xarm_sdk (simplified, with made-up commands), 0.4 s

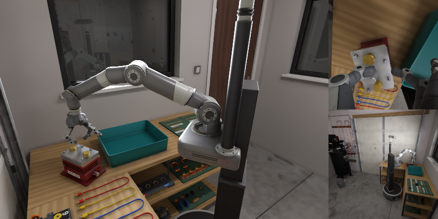R 751 190 190, 0 1 -100, -33 -94 -1, 38, tips 0 -31 158, 30 122 159, 0 30 160, -30 117 164. Base. Camera -89 884 753, 37 -86 -35, -92 -40 0
arm.set_servo_cartesian([750.6, 189.5, 189.7, -179.6, 0.0, -19.6])
arm.set_gripper_position(210)
arm.move_thumb(0.0, -31.4, 157.9)
arm.move_index(30.3, 121.8, 158.9)
arm.move_middle(0.0, 29.5, 160.4)
arm.move_ring(-30.3, 116.7, 163.9)
base.move(0.0, 0.0, 0.0)

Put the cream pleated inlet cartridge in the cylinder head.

arm.set_servo_cartesian([693.7, 106.7, 196.0, -179.8, 0.2, -19.6])
arm.set_gripper_position(273)
arm.move_thumb(0.0, -36.1, 158.9)
arm.move_index(30.3, 124.0, 157.1)
arm.move_middle(0.0, 33.8, 161.3)
arm.move_ring(-30.3, 123.3, 158.2)
